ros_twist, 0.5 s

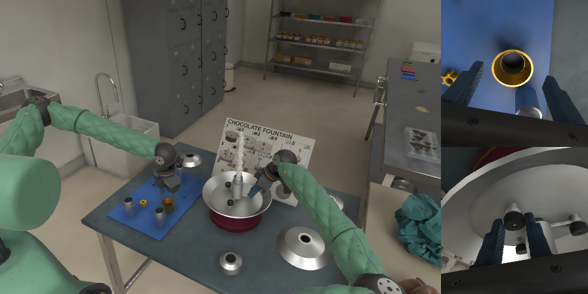R 800 -218 117, -3 50 -87, -100 -6 0, 27. L 640 80 82, 0 0 -100, -29 -96 0, 78. Base. Camera -50 -490 885, 76 38 -54, 46 -89 3

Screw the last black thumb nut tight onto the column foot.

right_twist: {linear: {x: -0.011, y: -0.028, z: -0.001}, angular: {x: 0.00, y: 0.00, z: 0.00}}
right_gripper: {position: 0.026}
left_twist: {linear: {x: 0.002, y: 0.002, z: -0.001}, angular: {x: 0.00, y: 0.00, z: 0.00}}
left_gripper: {position: 0.078}
cmd_vel: {linear: {x: 0.001, y: 0.000}, angular: {z: 0.003}}
